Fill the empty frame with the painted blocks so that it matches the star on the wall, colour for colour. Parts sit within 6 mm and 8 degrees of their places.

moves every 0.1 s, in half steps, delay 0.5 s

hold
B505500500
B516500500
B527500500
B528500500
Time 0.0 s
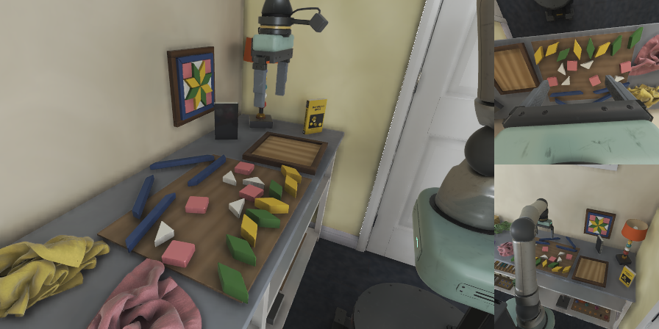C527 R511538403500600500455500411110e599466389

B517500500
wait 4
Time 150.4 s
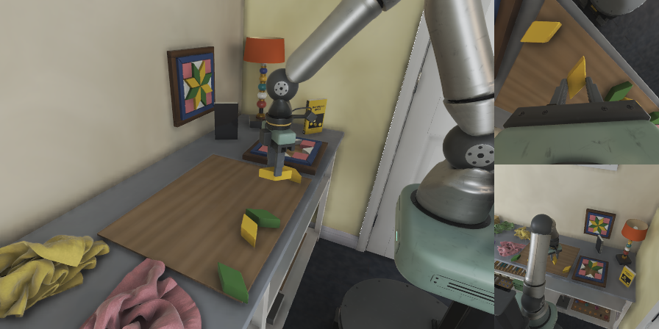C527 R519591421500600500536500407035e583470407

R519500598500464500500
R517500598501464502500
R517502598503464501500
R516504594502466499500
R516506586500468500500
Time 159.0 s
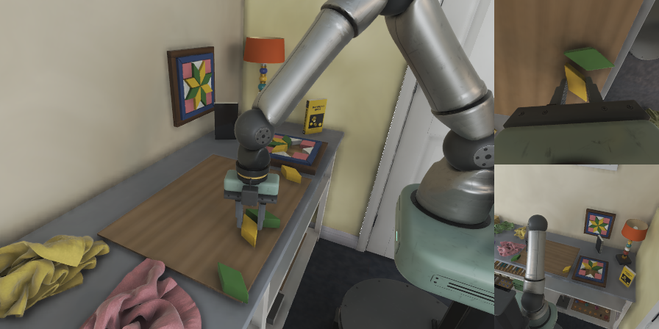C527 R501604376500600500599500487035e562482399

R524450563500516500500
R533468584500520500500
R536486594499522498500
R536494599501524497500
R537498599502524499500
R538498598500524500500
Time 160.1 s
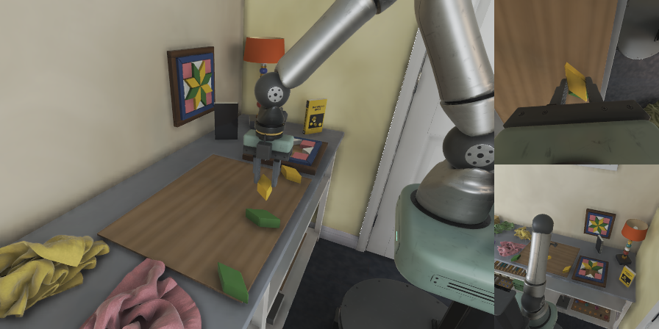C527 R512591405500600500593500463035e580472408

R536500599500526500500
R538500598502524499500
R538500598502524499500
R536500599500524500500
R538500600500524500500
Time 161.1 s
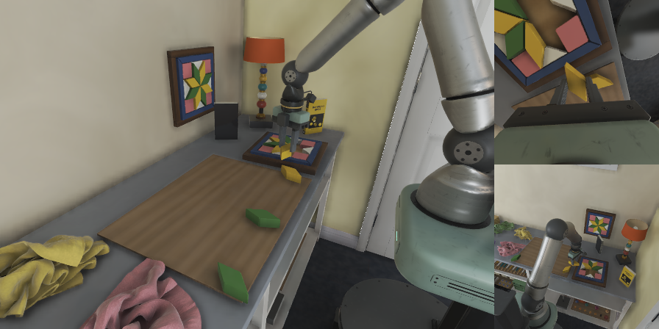C527 R534591460500600500566500425035e591472423

R532506585501522502500
R523510562502516499500
R513518533
R505516511500502500500
R501510502
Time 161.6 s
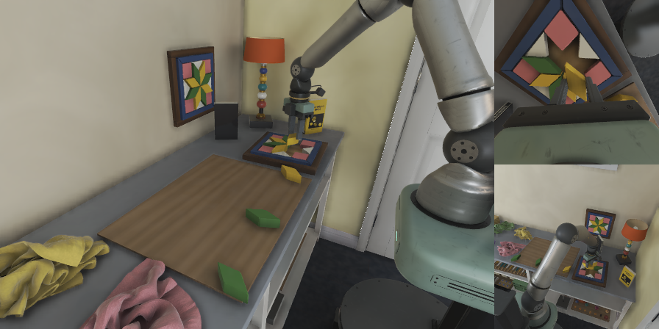C527 R544591487501600500547499412035e593477435

R500504500
hold
hold
hold
R499502498501500502500
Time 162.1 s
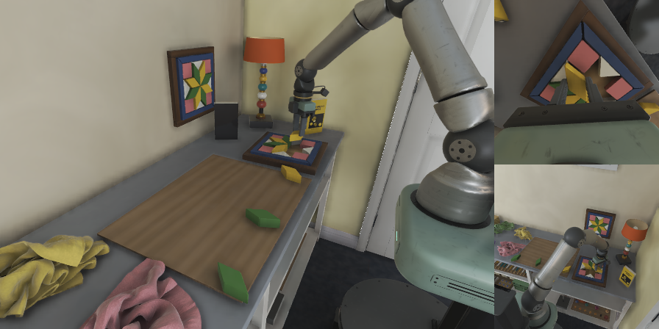C527 R550594501500600500536500407035e593482442

R499506498
R497510499
R497512499
R498510497
R497508495
R498508497
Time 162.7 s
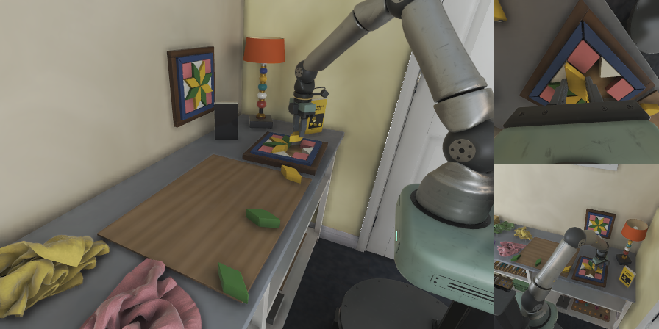C527 R550595501500600500536500407035e593483442

R499510498
R500510500
R501510502
R502510503
R504512502
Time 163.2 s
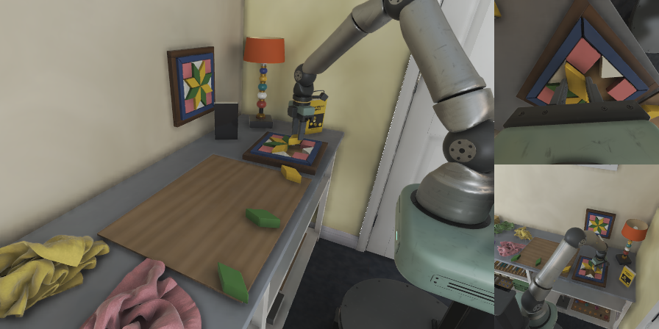C527 R549598500500600500536500407035e592483443

R504512502
R502510503
R501506502
R500504500
hold
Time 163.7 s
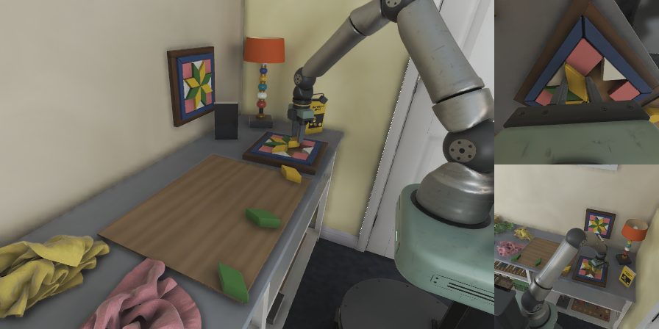C527 R549601501500600500536500407035e591485444

hold
R500502500500500500510
R500502500500500500504
hold
hold
R500496500
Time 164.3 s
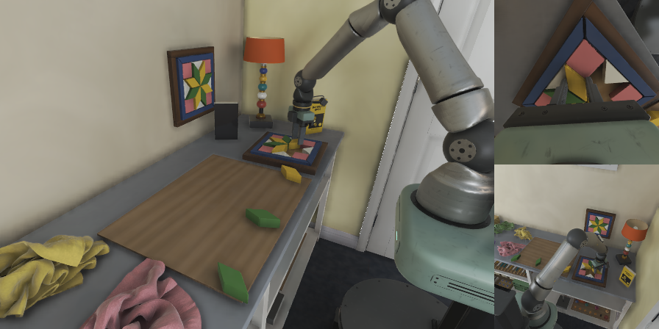C527 R549603501500600500536500407035e591486445

R499482498
R495468486
R485458457500506500500
R474460428500512500500
R469472410500514500500
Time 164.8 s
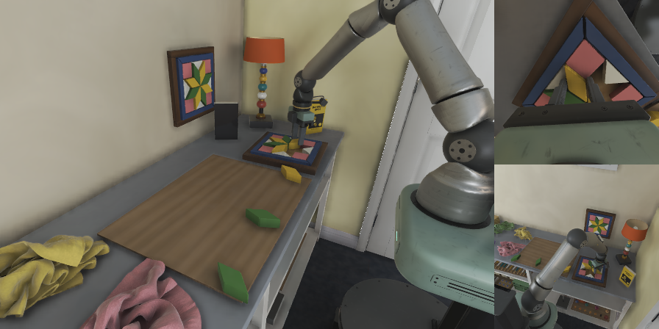C527 R549603501500600500536500407039e591486445

R467486403500514500500
R466494402500514500500
R466498402500516500500
R467500399497516499500
R465500400497514499500
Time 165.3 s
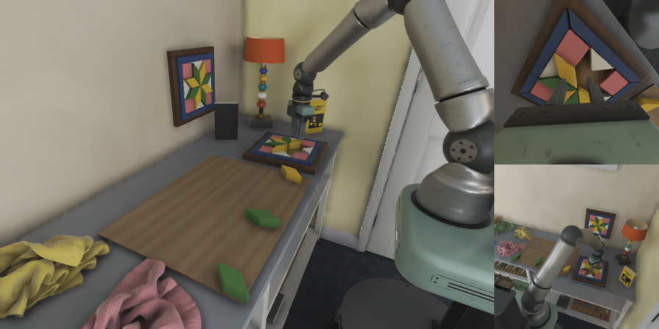C527 R546595492500600501532501405039e592479437

R465500400500514500500
R467500399500516500500
R468500401498516501500
R465500400498514501500
R465500400499514498500
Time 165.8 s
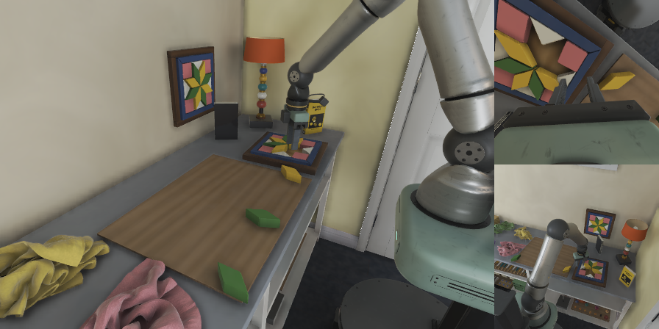C527 R537593465500600501518501402039e589473423

R466500402499516498500
R466500402500516500500
R467500399498514501500
R465500400498514501500
R466500402500516500500
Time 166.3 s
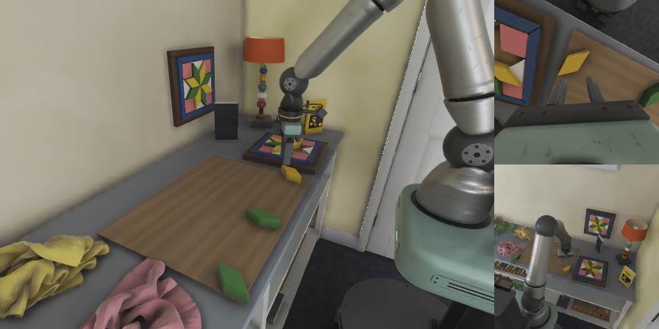C527 R528593437499600500504500400039e586470410

R465500400500516500500
R465500400500514500500
R466500402498514501500
R466500402498516501500
R466500402500516500500
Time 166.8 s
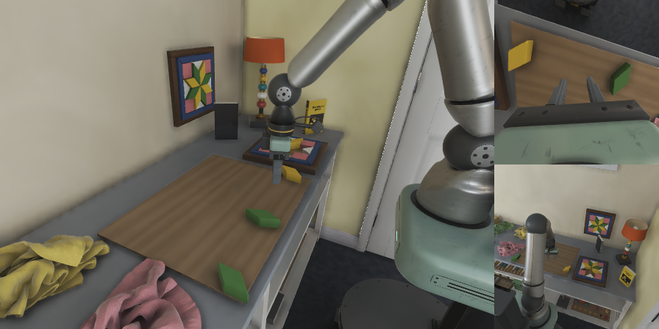C527 R518593409500600500489500401039e582470400

R467500399500514500500
R465500400498514501500
R466500402498516501500
R466502402500516500500
R469502402500514500500
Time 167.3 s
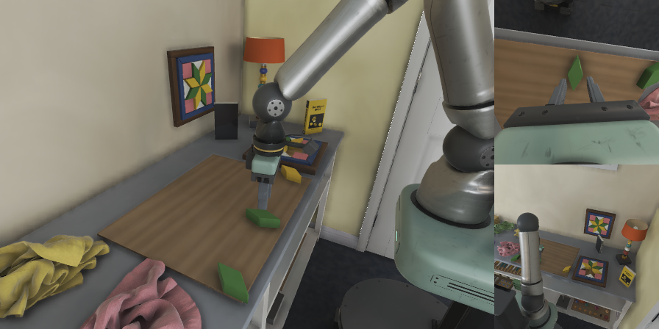C527 R509593382500600500474500403039e575473389

R469504409498512501500
R474508428498510501500
R486516459500506500500
R494518485
R498512497
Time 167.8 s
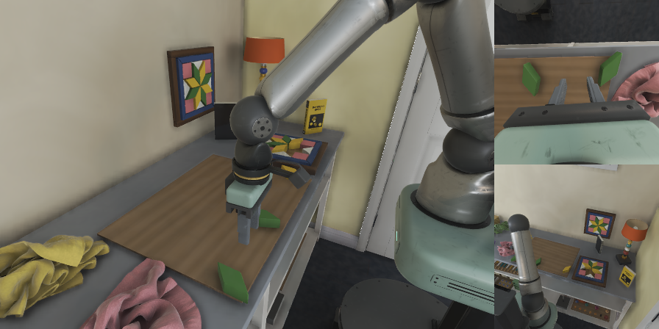C527 R499593354500600500460500408039e567479377

R500506500
hold
R500502500
hold
R500500500
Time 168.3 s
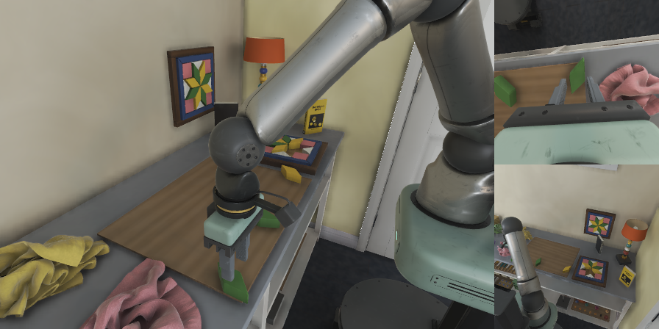C527 R494596338500600500453500412039e562485368

R500500500500502500509
R500504500
R500510500499500498500
R500520500
R500524500
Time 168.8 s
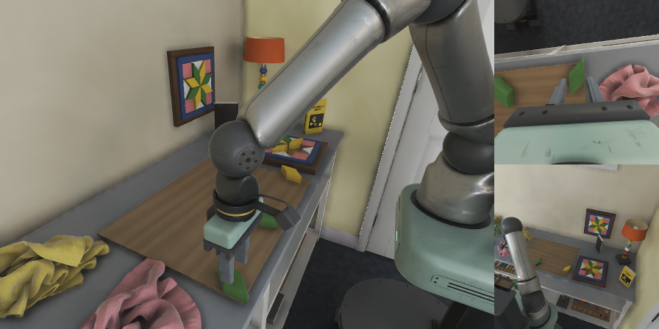C527 R494597338500600500453500412039e561485368

R500522500
R500518500
R500514500
R500508500
hold
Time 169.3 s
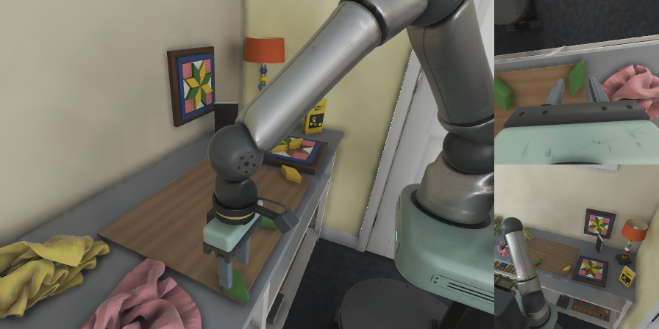C527 R494599338501600500453500412048e560486368

hold
R500500500500500500482
hold
hold
hold
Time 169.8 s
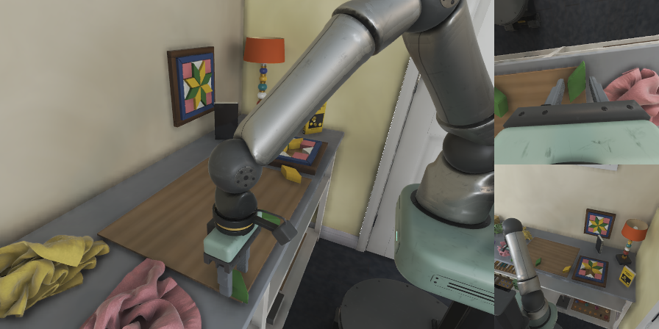C527 R494604338501600500453500412048e558488367

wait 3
R499488503
R501474504500500500494
R507458524500504500500
R517448554500508500500
R525454578500510500500
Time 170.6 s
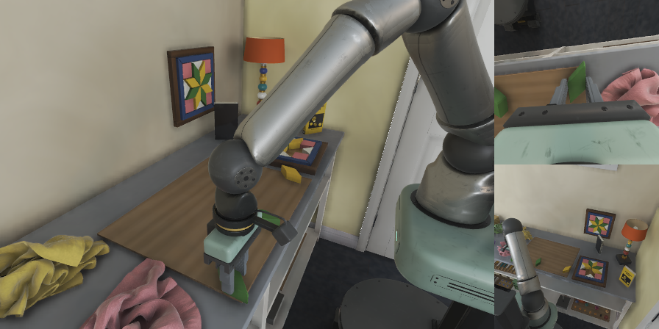C527 R494604338501600500453500412035e558488367

R531470591500512500500
R533486597500514500500
R533494601500516500500
R533498601502516499500
R532498599501514497500
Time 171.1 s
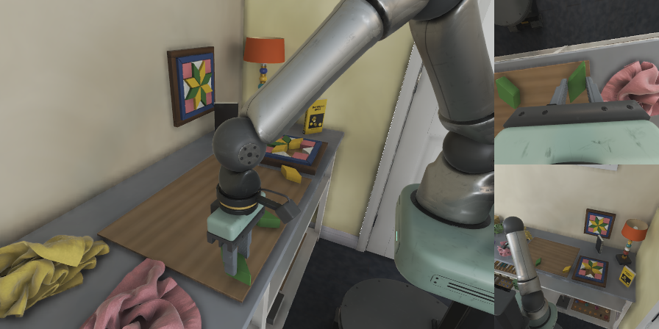C527 R496595344500600500450500413035e563483371

R532500599500514500500
R532500602500514500500
R533500601500514500500
R532500599500516500500
R532500599502516499500
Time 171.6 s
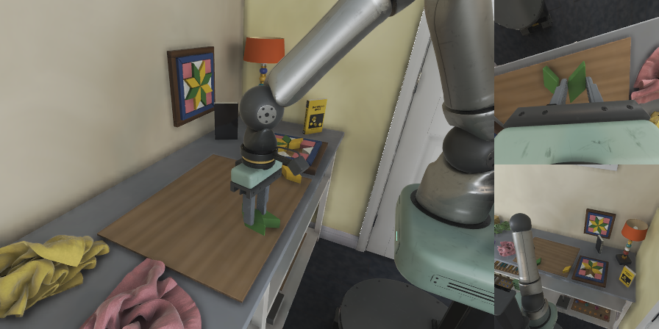C527 R505591371500600500439500421035e573474382

R532500599502514499500
R530500600500514500500
R533500601500514500500
R533500601500514500500
R532500599500516500500
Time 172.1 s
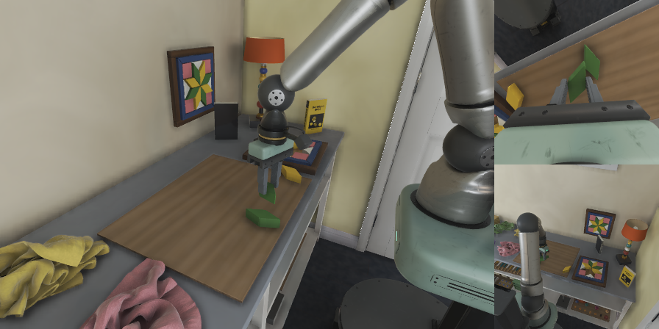C527 R514591398500600499428499430035e580470392

R530500600502516499500
R532500599502514499500
R532500599500514500500
R533500601500514500500
R533500601500514500500
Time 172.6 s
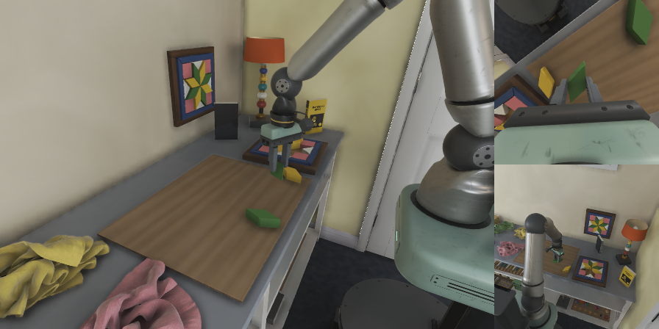C527 R523591426500600499420499441035e583470401

R532502599500514500500
R530504593502514499500
R526506584502514499500
R518510558
R508518529500504500500
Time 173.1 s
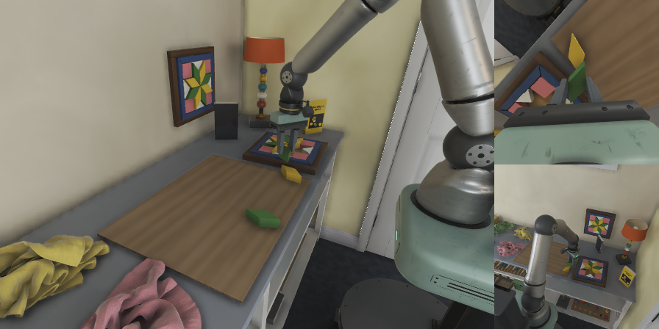C527 R532591454500600499412499453035e583472411

R501516509
R500508500
R499504498
hold
R500500500
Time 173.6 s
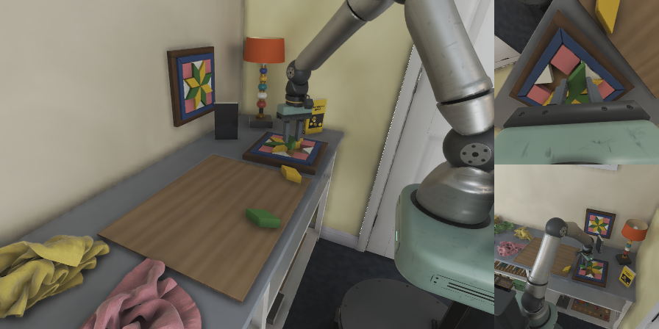C527 R539592477500600499407500463035e581476422

hold
hold
R500502500501500502500
R500506500
R502508499
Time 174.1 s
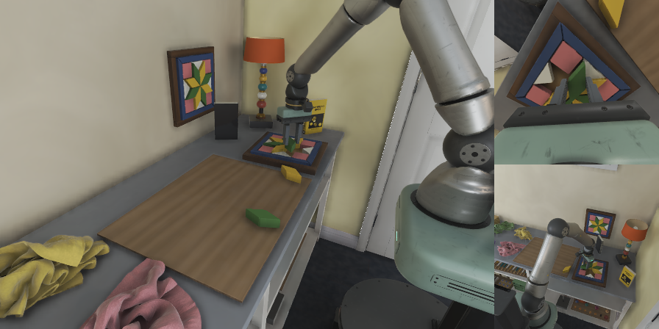C527 R539595479500600499407500464035e580478424

R502510499
R501510502
R501510504
R502508506
R501508504
R500510500
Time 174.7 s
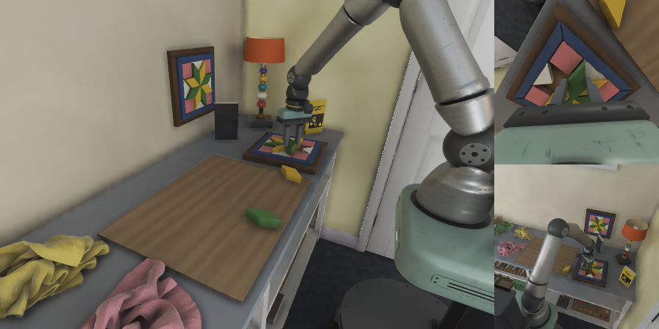C527 R540596478500600499407499464035e580478424

R501512497
R501512497
R501510497
R501510497
R499510498
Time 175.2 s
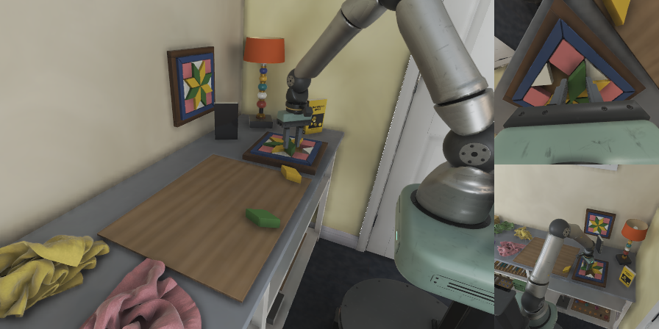C527 R540599479500600499407499464035e579479426

R499508498
hold
hold
R500500500500500500510
R500500500500500500504
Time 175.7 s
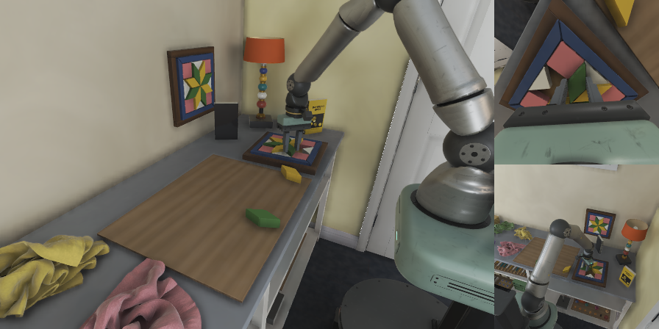C527 R540602479500600499407500464035e578480426

hold
hold
hold
R500492500
R500478500
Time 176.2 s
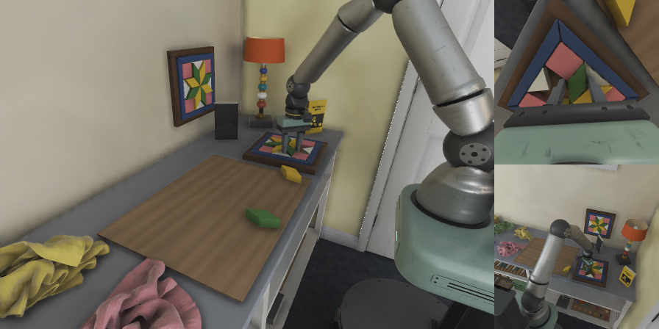C527 R540603478500600499407499464043e578480427

R497464485500492500500
R494456460500480500500
R494464441500472500500
R494480431500468500500
R492492428500464500500
R493496427500464500500
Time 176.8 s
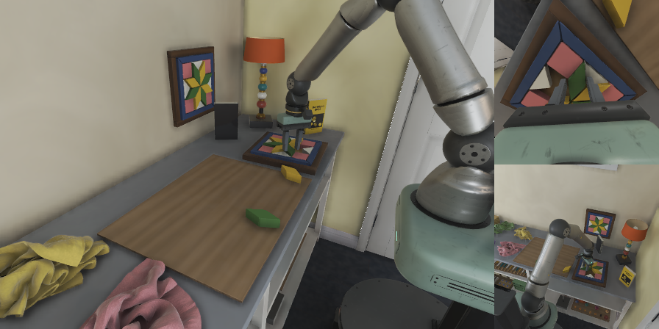C527 R540600478500600500407499463039e579479426

R494500429500466500500
R493502430500466500500
R492504432500466500500
R492506440500470500500
R495510457500480500500
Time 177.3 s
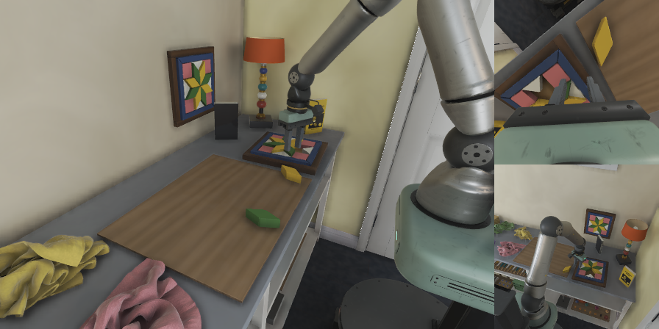C527 R538593461500600500422500438039e585472416

R497516478500490500500
R500516493
R502510499
R500504500
hold
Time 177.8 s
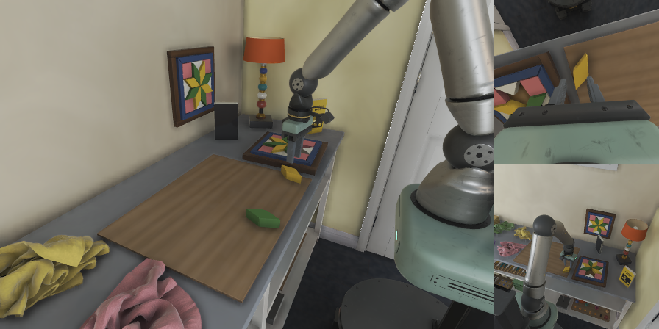C527 R536594443500600500444500417039e588469409

hold
R501502502500500500509
R501504502
R500510500
R500518500499500498500
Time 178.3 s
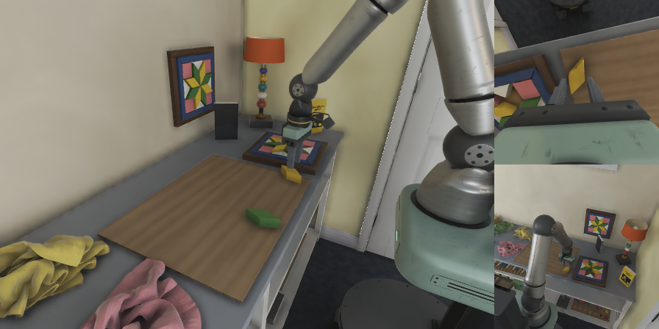C527 R536597441500600500446500416039e586470409

R500524500
R500522500
R502520499
R500514500
R500508500
hold
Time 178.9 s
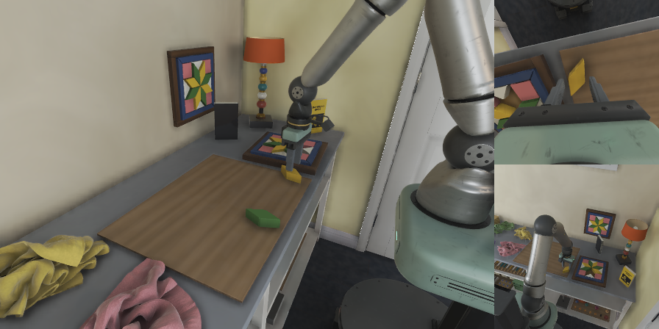C527 R536599441500600500446500416048e585471410

hold
hold
R498500501500500500482
hold
hold
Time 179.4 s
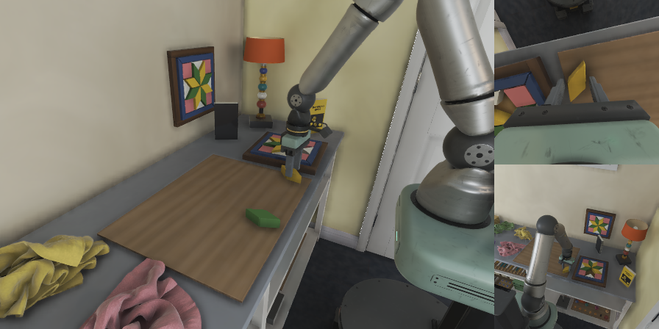C527 R536604441500600500446500416048e582473412

hold
R501492502500500500494
R502476503
R506458520500498500500
R515444546500496500500
R523448572500492500500
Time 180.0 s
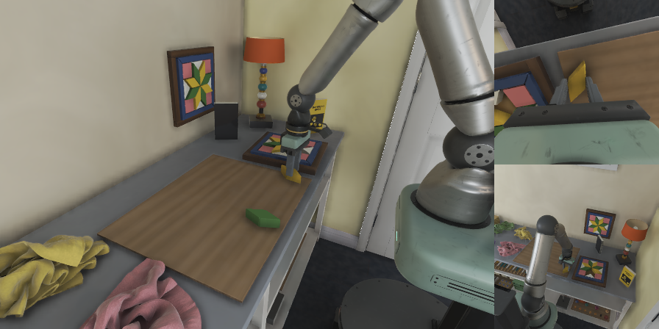C527 R536604441500600500446500416035e581473412

R529466592500490500500
R530486600500490500500
R532498602500490500500
R531502598502490499500
R529504592502490499500
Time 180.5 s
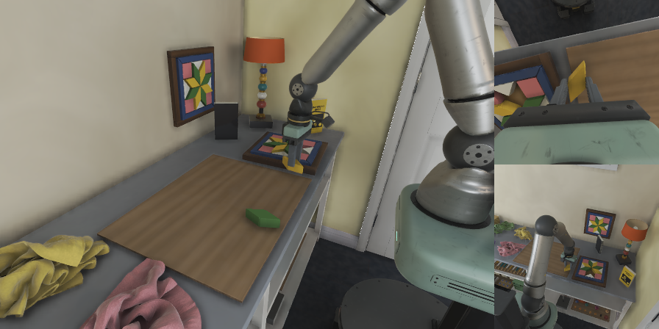C527 R537595446500600500447500415035e587470411

R523510569500492500500
R511520536500496500500
R502518513
R501510502
R502504499
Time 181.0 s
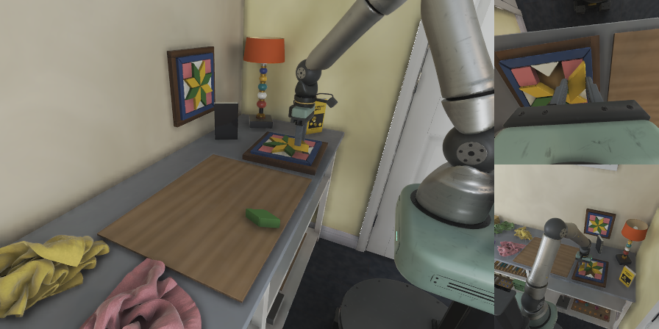C527 R546591473500600499456500410035e590472422

hold
hold
hold
R500502500
R500506500500498500500
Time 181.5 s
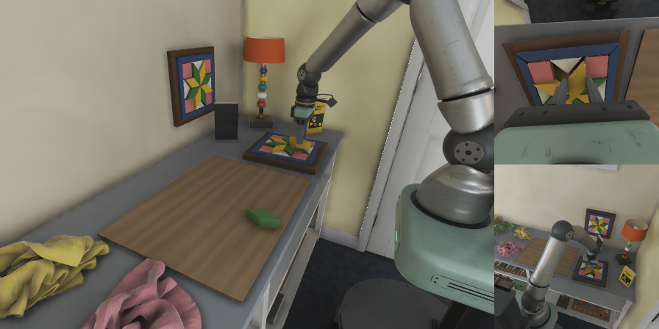C527 R549595483500600500459500409035e589476429

R500508500
R500510500
R500510500
R500510500
R500510500
R500512500
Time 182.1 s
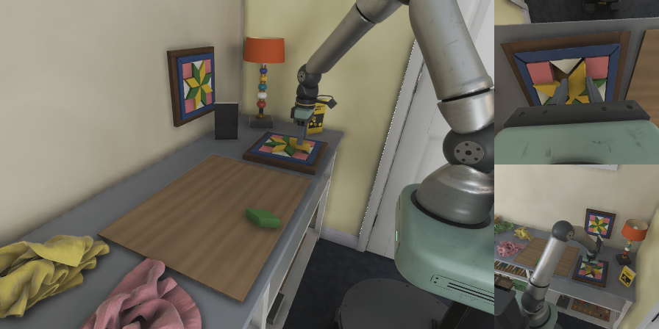C527 R549596483501600500460500408035e589476429

R500512500
R500510500
R500510500
R500512500
R500512500
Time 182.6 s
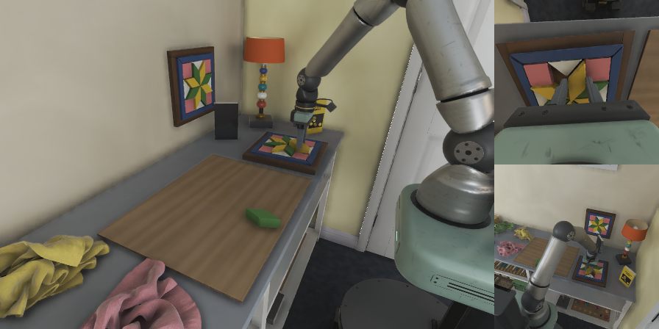C527 R549599483501600500460500408035e588477430

R500510500
hold
hold
R500502500500500500514
hold
